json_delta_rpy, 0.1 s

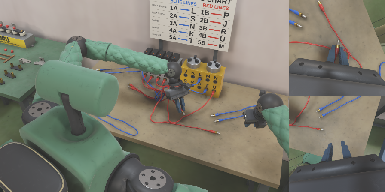R 678 -328 180, 32 28 -91, 64 -76 0, 27. L 677 17 74, -18 -40 -90, -91 41 0, 12. Base. Camera -256 -527 1076, 58 49 -65, 62 -78 -3

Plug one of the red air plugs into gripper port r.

{"left": {"position": {"x": -1.9, "y": -0.5, "z": 1.5}, "rotation": {"roll": -0.1, "pitch": 0.0, "yaw": 6.6}, "grip": 0.00}}
